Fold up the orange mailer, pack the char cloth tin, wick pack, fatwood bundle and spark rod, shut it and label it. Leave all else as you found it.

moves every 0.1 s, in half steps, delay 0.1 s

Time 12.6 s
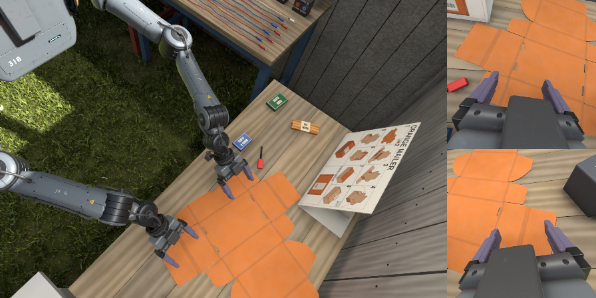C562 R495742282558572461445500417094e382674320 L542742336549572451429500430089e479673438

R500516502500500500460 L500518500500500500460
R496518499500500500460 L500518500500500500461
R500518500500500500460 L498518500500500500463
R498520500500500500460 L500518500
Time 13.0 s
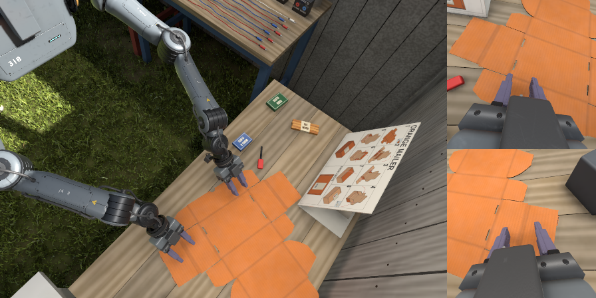C562 R495746282558572461445500417054e382675321 L542746336549572450428500430031e478675437

R500520500500500500460 L500520500
R500522500500500500464 L498524500
R502524502 L498526500
R500516500 L500516500
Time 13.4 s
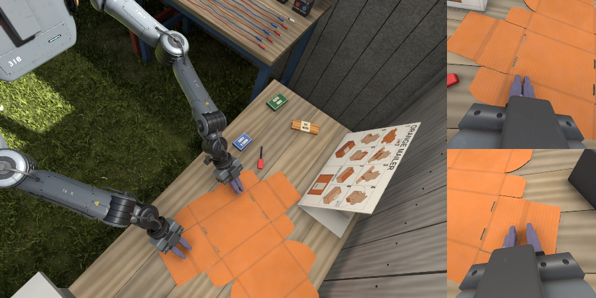C562 R495750282558572461445500417015e384677324 L542750336549572450428500430007e476677435

hold
R496512501
hold
R496512501502500502500
hold
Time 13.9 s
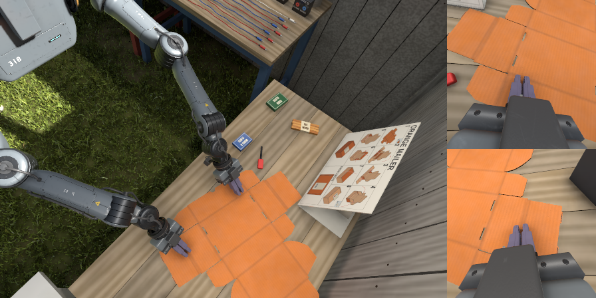C562 R495751282558571461445500417007e384678324 L542751336549572450429500430007e475678435

hold
R482512495 L486510496
R469512491 L473510492
R456514485 L458512486
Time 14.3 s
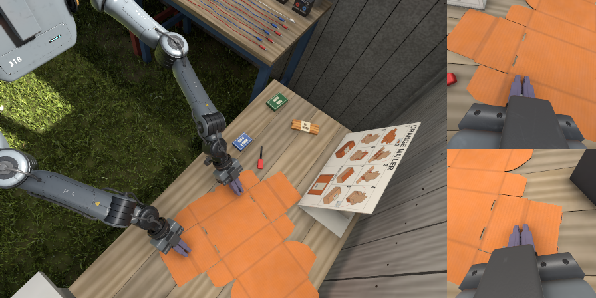C562 R495751282558572462445501416007e383678323 L542751336549572451429501430007e475678435

R448514484 L452512485
R446514484 L450512484
R446514484e458498469 L448512484e498502498
R444514483e458496469 L446512484
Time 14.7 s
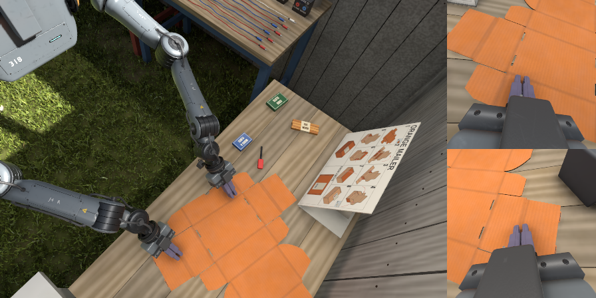C562 R487751279559571462445501417006e374679316 L535751332550571450429501430006e475680436

R442514485e455498473 L444512485
R440514485 L439512487
R439514487 L439512489
R437514491 L436512494
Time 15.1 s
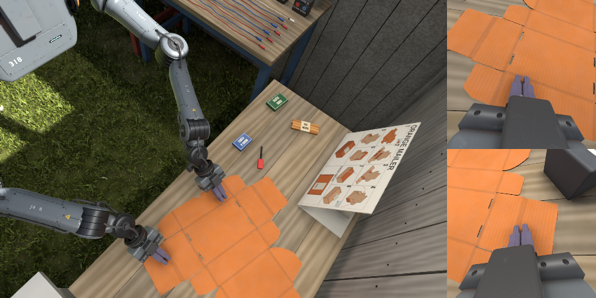C562 R478751275559571462445501417006e364678309 L525751329550571450429501430006e475680436

R438514493 L433512500
R440514497 L432512508
R443514502 L431512514
R446514506 L430512520e505512523
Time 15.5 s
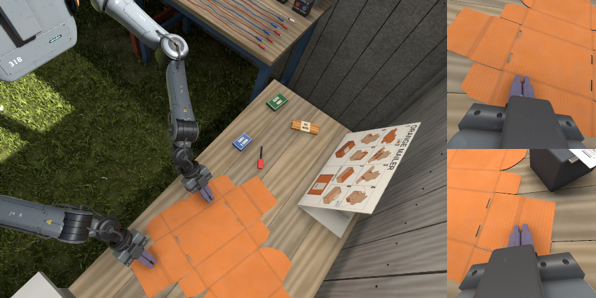C562 R467751273559571462445500417006e353678305 L513751328550571450429500430007e475683438

R450514509 L431512526e507508523
R458514510 L437512531
R464514513 L438512535
R467514515 L442512536
